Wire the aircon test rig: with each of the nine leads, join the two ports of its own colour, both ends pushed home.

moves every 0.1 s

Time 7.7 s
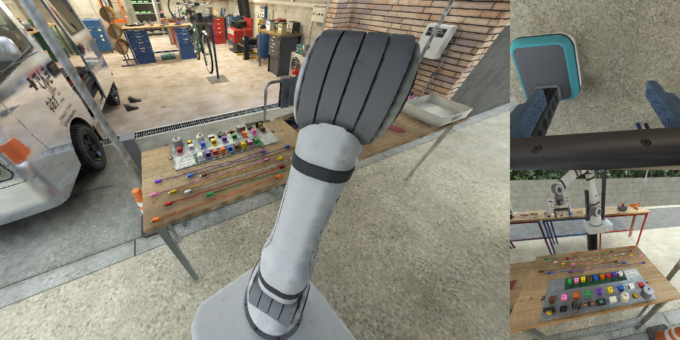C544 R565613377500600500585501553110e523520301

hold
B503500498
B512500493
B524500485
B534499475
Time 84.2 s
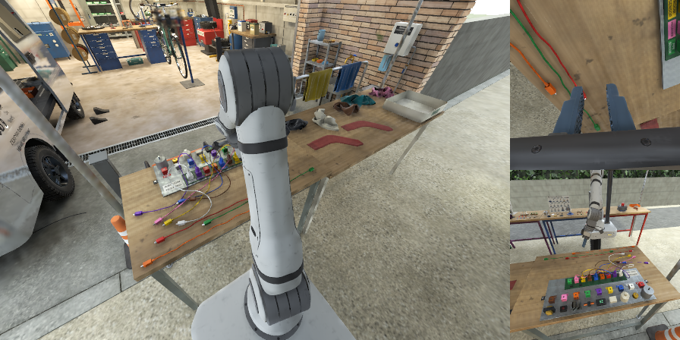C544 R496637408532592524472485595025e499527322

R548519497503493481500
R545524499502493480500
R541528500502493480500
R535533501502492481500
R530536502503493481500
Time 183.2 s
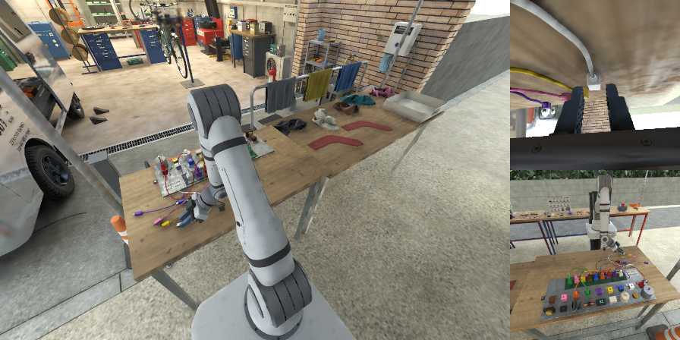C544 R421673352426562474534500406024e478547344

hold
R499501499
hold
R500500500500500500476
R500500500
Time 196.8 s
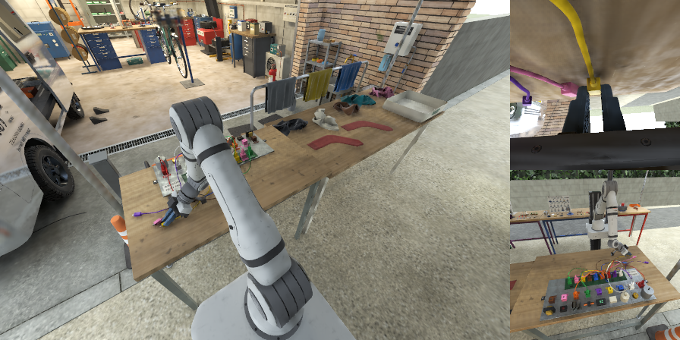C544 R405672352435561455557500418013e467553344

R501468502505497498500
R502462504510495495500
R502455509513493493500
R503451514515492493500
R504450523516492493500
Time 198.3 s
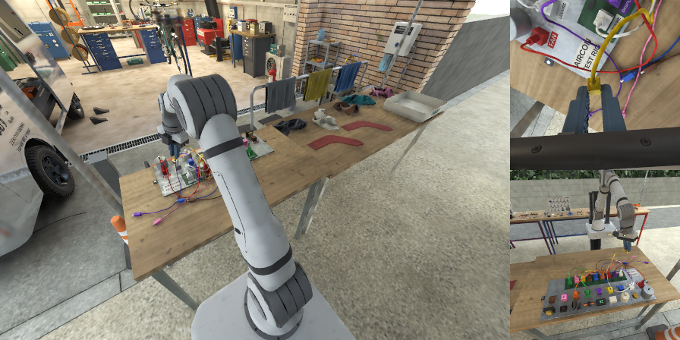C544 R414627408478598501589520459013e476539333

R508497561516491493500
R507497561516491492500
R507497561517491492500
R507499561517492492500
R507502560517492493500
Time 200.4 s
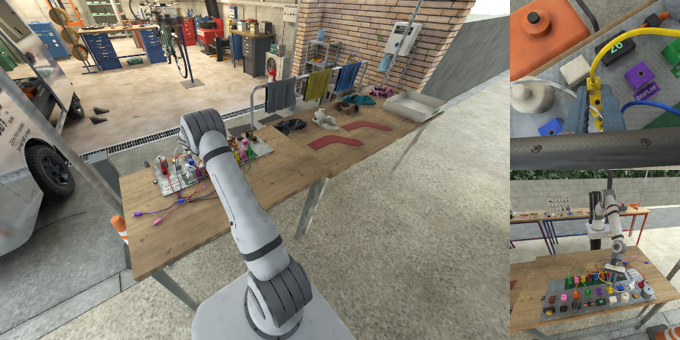C544 R425661457498579562600500504013e467564353

R501505489
R501502493
R501502497
R500503499
R500505500
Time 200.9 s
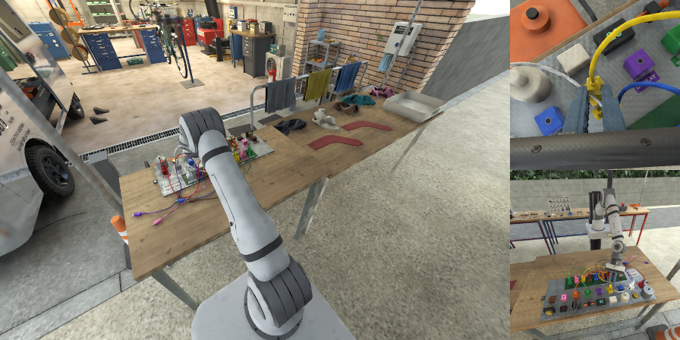C544 R425663454498578562600500504013e467563353

R500506500
R500510499
R500514499
R500519499
R500522499
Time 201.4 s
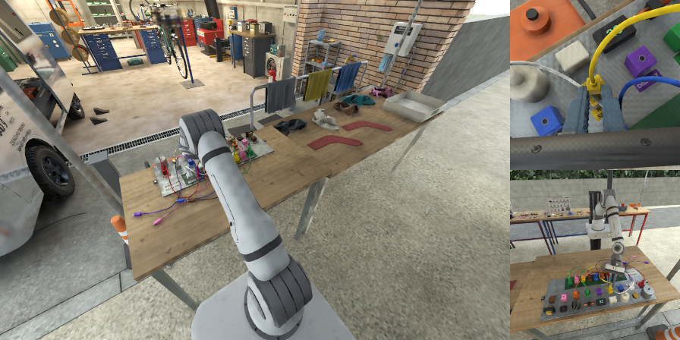C544 R425666455498577563600500504013e466565354

R500520499
R500520499
hold
R500519499
R500514499
R500508499
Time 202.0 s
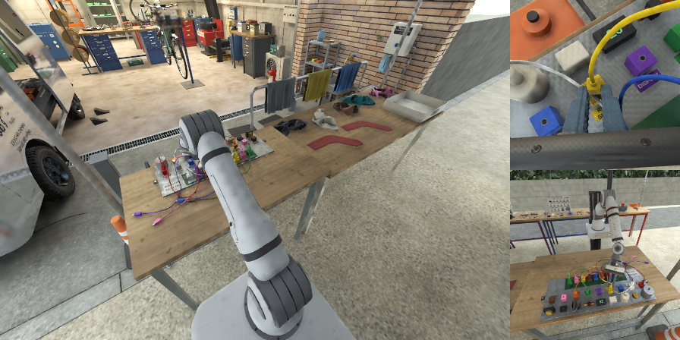C544 R424666455498576564600500503013e465565354

R500504499
R500500499
R500499499
hold
hold
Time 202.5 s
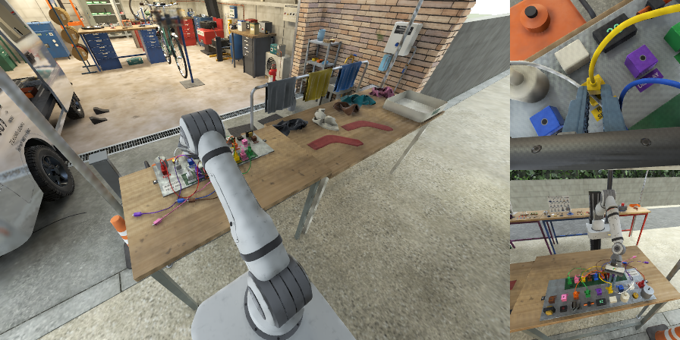C544 R425666454498578562600500504013e466565353

R500499499500500500511
hold
hold
hold
R500498499
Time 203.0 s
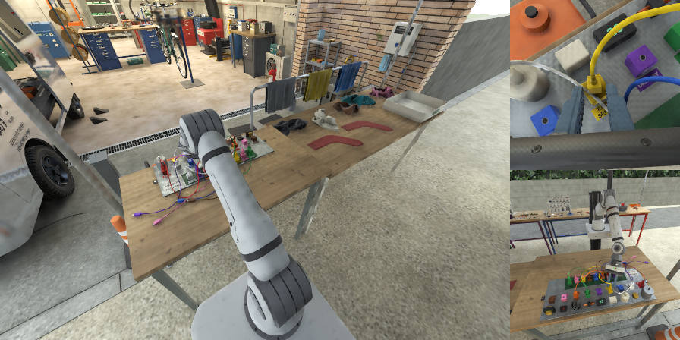C544 R425665454498578562600500504024e466565353

R500491494
R501482488
R501470482
R502462480498501501500
R502458481493503502500
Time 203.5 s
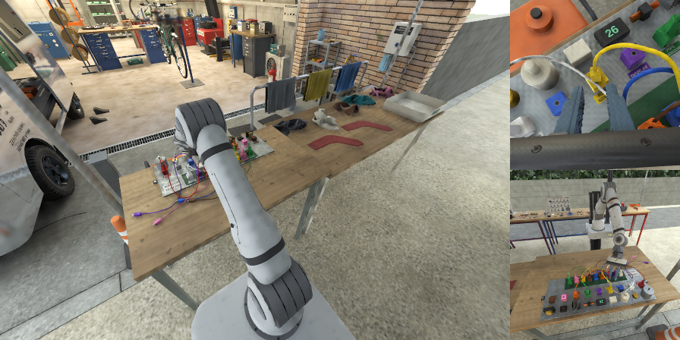C544 R425652447498579561600501503024e469555347

R503458483487506504500
R501457485483507506500
R499458483481507507500
R496462475481507506500
R494469466481507506500
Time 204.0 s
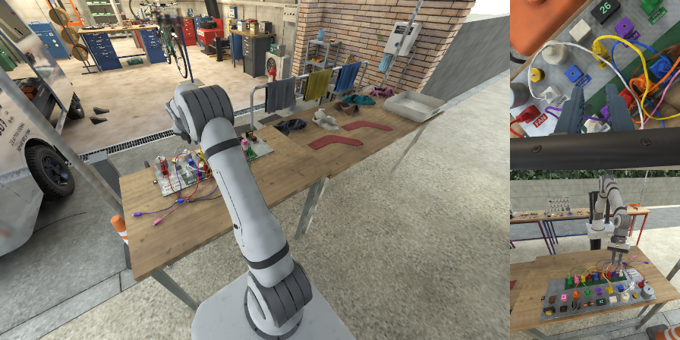C544 R424632436494593535599510490024e474546341

R491478458481507506500
R491486453481507506500
R490494450481507506500
R489499449481507506500
R489502450481507506500
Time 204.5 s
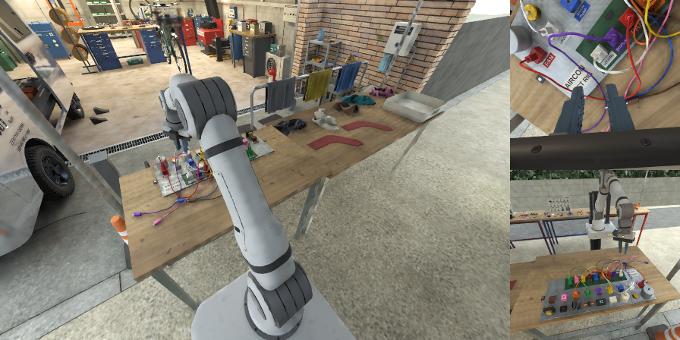C544 R419627412485599505595515474024e476540335

R489504450481508506500
R489507450481508506500
R488510450481508506500
R488515452481507506500
R488519455481507506500
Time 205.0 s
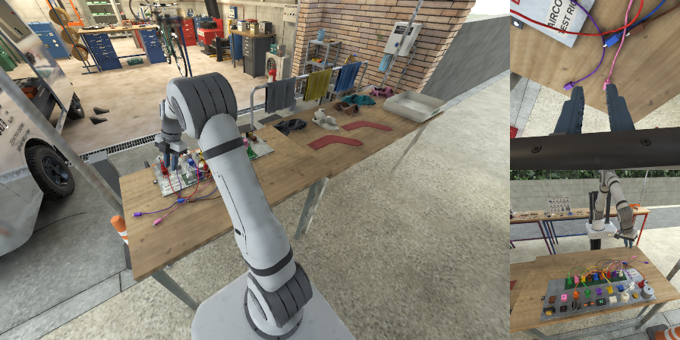C544 R412631387473593476589515457024e477538331

R489524458481507506500
R489528461481507506500
R489532466481507506500
R490535470482507506500
R491538476482507506500
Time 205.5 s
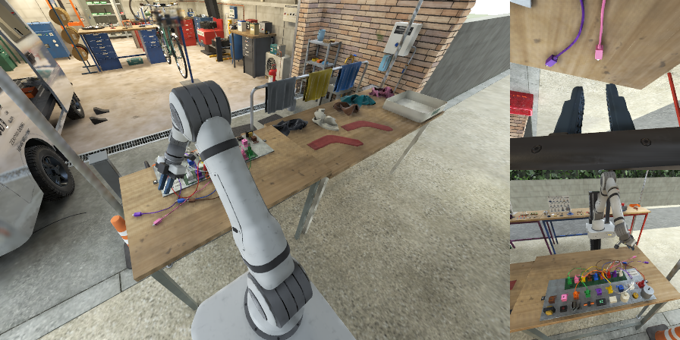C544 R406647370459578452582508443024e473543336

R492538480482507506500
R493536486484507506500
R494532490487506505500
R496525493491503503500
R497519496
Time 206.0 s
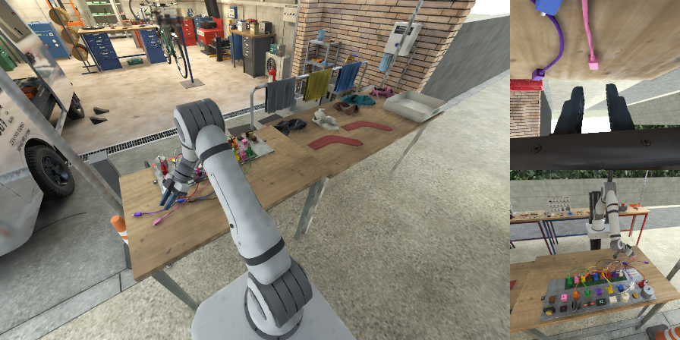C544 R403663364449561440576500435024e468556347

R499510498499501500500
hold
hold
R500500500
R499501499
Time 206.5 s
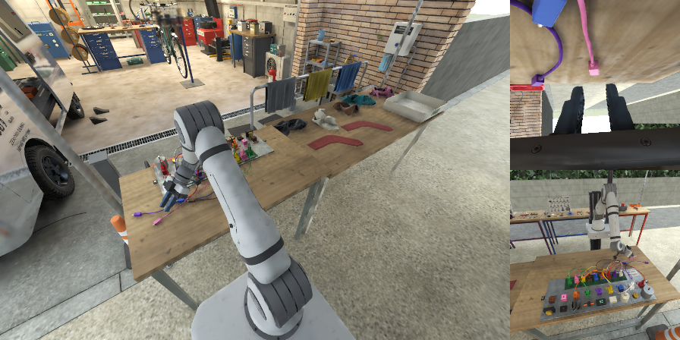C544 R403665363448561441575500434024e467557348

R495504495
R491508490
R488512486
R487514485
R488514486
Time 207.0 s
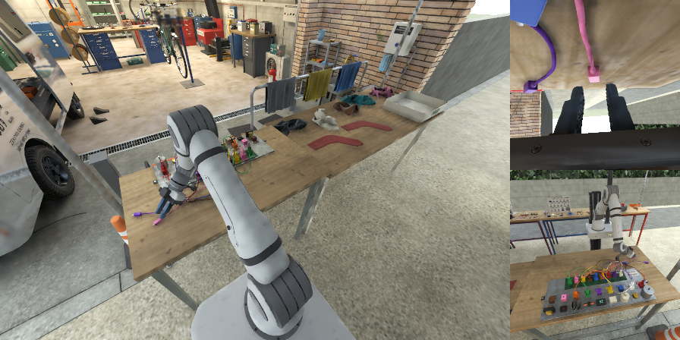C544 R397670358448561440575500434024e463559347

R490513489
R494511493
R496508496
hold
R500501499
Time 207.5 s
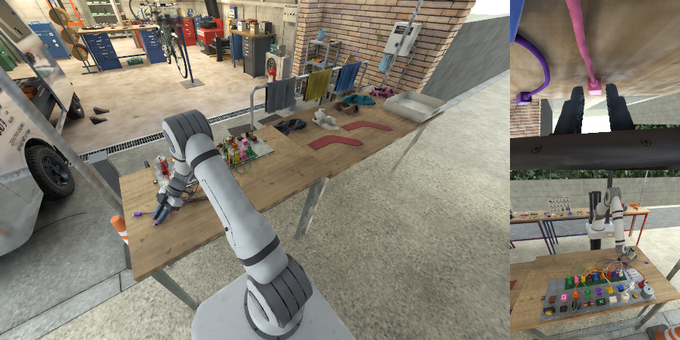C544 R395674355448561440575500434024e460562347

hold
R500500500500500501476
R500500500
hold
hold
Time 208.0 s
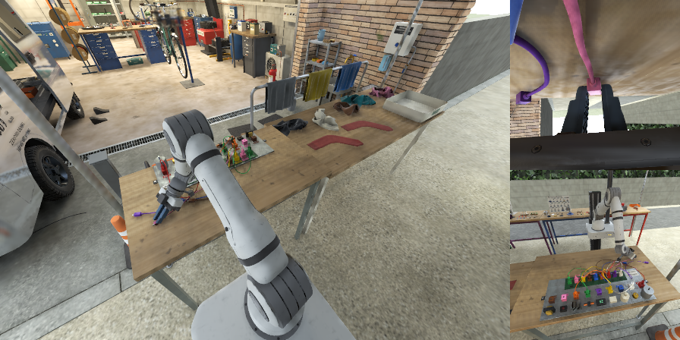C544 R395674355448561440575500434014e460562347

hold
hold
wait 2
R500490500
R500479501501499499500
R502468502504498498500
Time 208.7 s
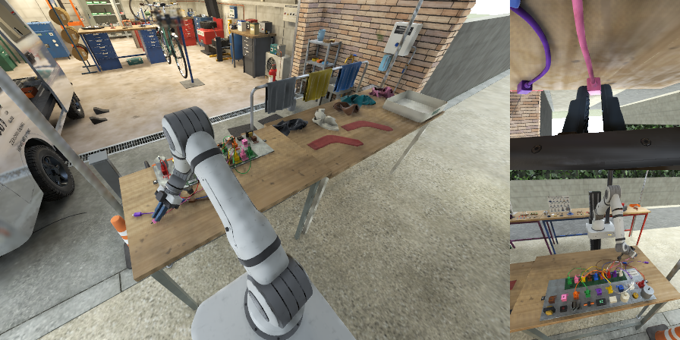C544 R395669355449562441576500435013e461560345

R504462504507497498500
R507455509510496497500
R510450515512495496500
R514450523513495495500
R518455529513495495500
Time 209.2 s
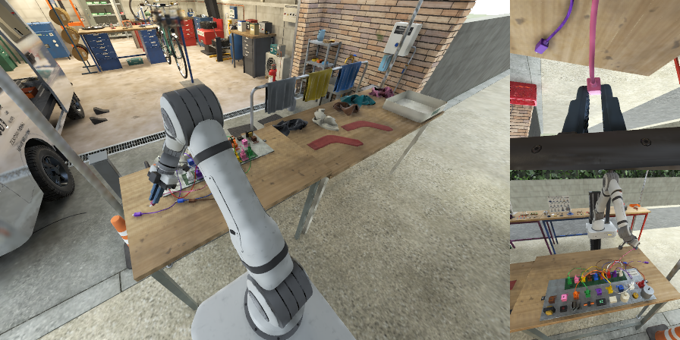C544 R400646363457576451581507441013e469544335

R522462535512495496500
R525468540512495496500
R528476545512495496500
R530482548513495495500
R532490550513495495500
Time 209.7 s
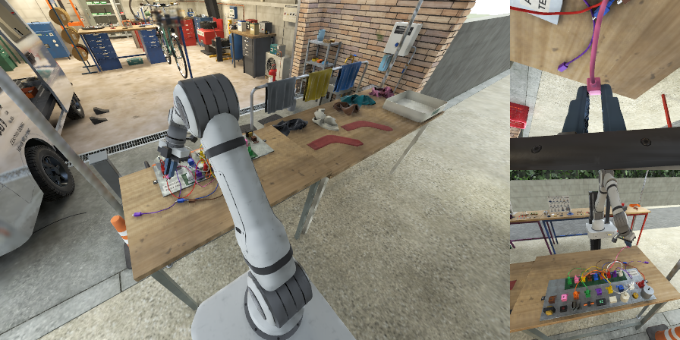C544 R414632384467588465586512451013e478539333

R532494551513495495500
R532497551513495496500
R532498551513495496500
R532498551513495495500
R532499551513495495500
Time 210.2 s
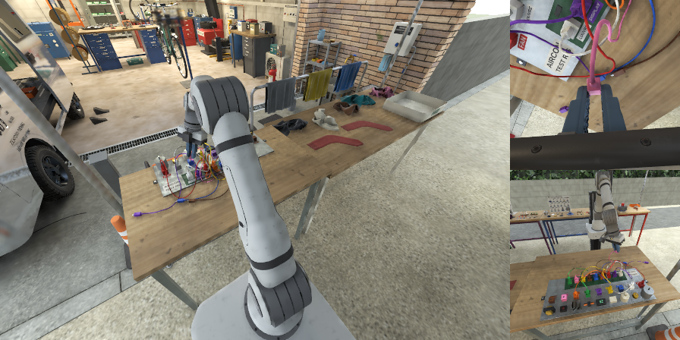C544 R431631410477596483591515462013e482542340

R532498552513495495500
R532498552513495496500
R532498552514495496500
R531498551514495495500
R532497551513495495500
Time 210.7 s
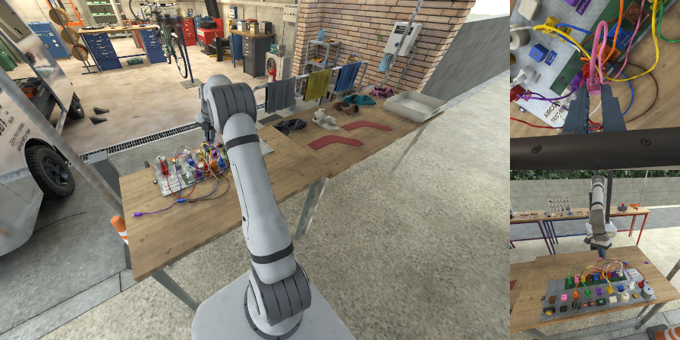C544 R448630437486599504595515474013e487547348

R532497552513495496500
R532497553513495496500
R532497552514495495500
R531496552514495495500
R531496552513495496500
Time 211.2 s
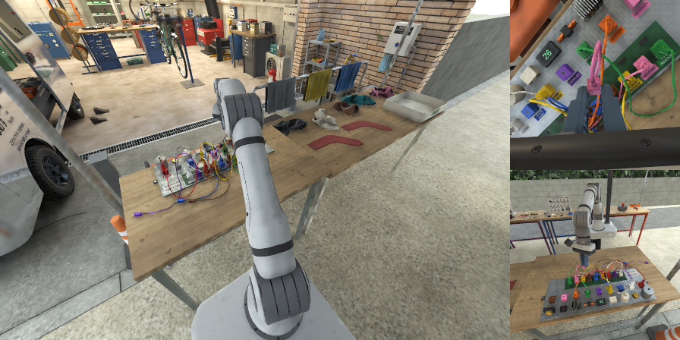C544 R465628463492597525598512485013e491556358

R531497552513496496500
R531500552513496496500
R530508550514495495500
R528518547514495495500
R522531539513495496500
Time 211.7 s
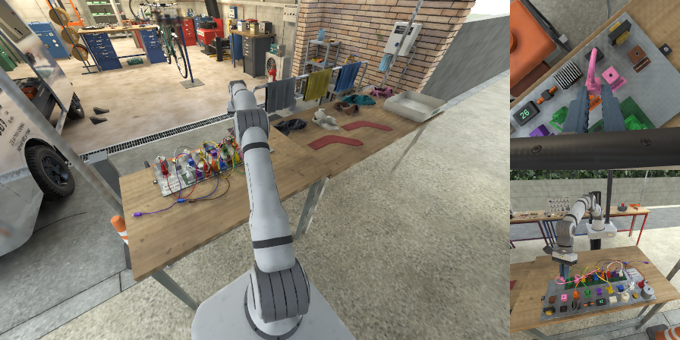C544 R480633488497589545600506496013e497571368

R516541529513495496500
R509546518512495496500
R504544509511496497500
R500539503509497497500
R500532501506498498500
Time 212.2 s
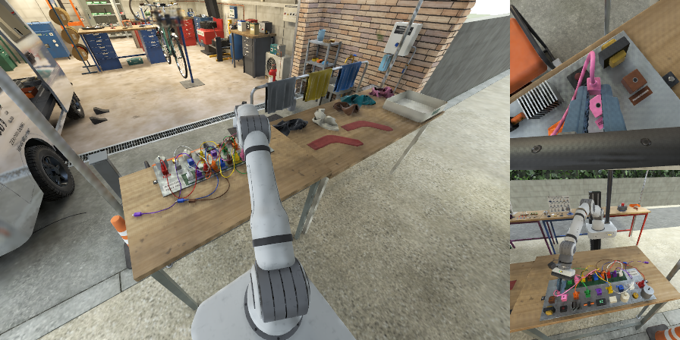C544 R484654495498580561600500503013e498577372

R499525500503499499500
R500518500
R500511499
hold
hold
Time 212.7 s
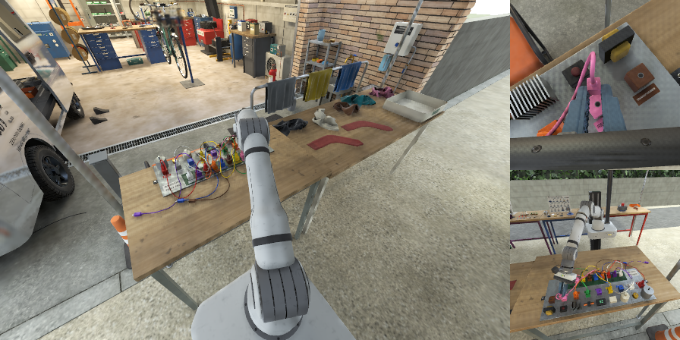C544 R484661495498579562600499504013e498580373

hold
hold
R500503494
R501506489
R501505489
R501503493
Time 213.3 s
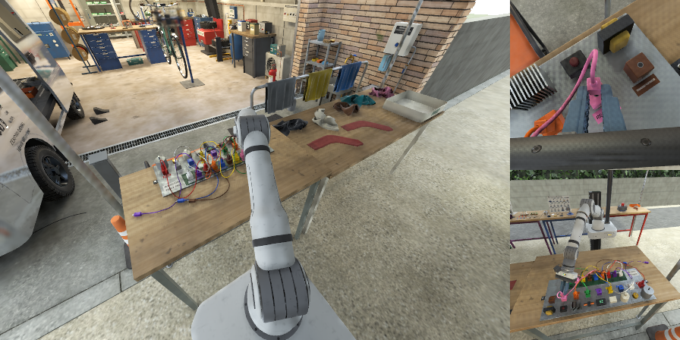C544 R484662492498579562600499504013e498577372

R500502497
R500503498
R500504500
R500506500
R500508500
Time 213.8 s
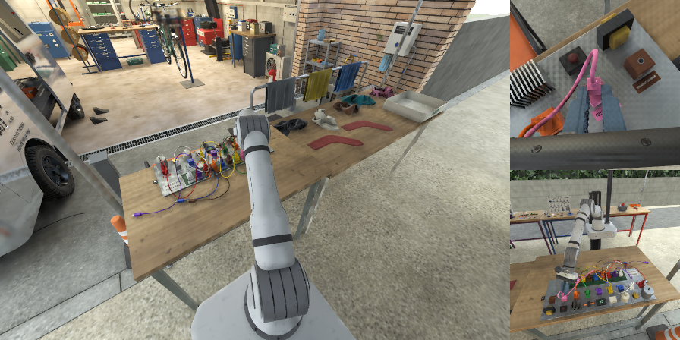C544 R484664491498578562600499504013e498577372

R499511500
R499515500
R499518500
R499522500
R499525500
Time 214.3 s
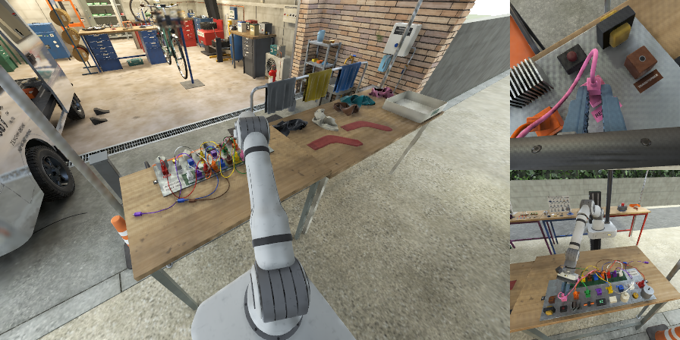C543 R484666492498577564600499503013e498578373

R499522500
hold
hold
R499521499
R499515499
R499509500
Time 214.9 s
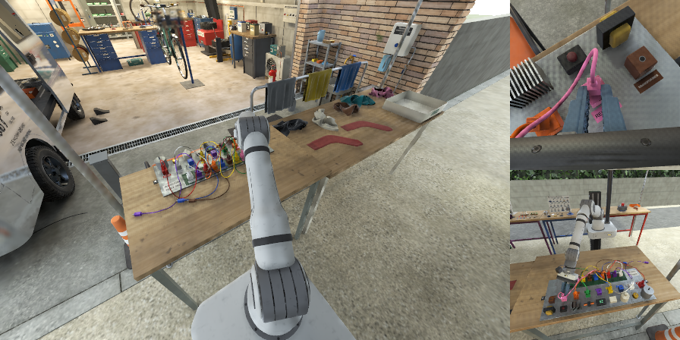C544 R484666492498577564600500503013e498578373

R499503499
R499499499
R499498499
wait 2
R500499499500500500500
hold
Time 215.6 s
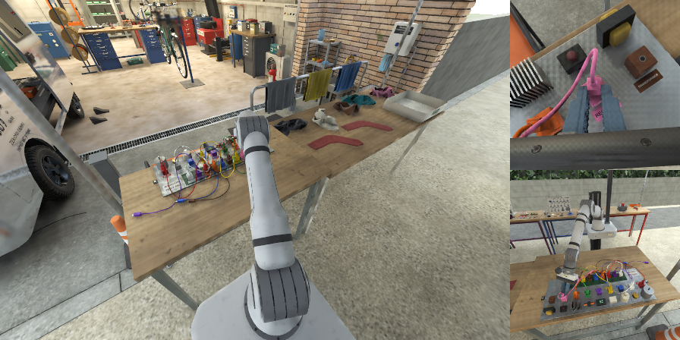C544 R484666491498578562600499503013e498578372

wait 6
R500499500500500500511
hold
hold
hold
hold
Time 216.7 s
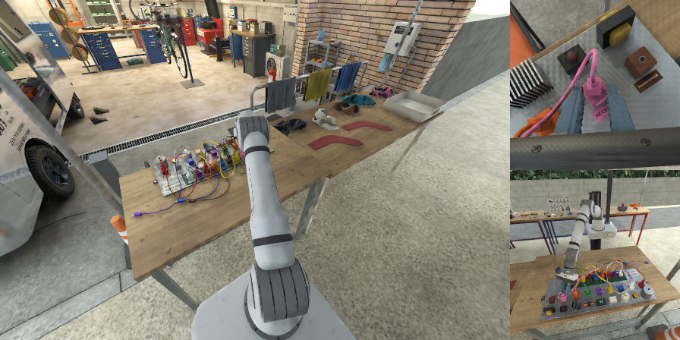C544 R484666491498578562600499503024e498578372

hold
R500498498
R500491493
R500481487
R500470482
R501464481499501501500
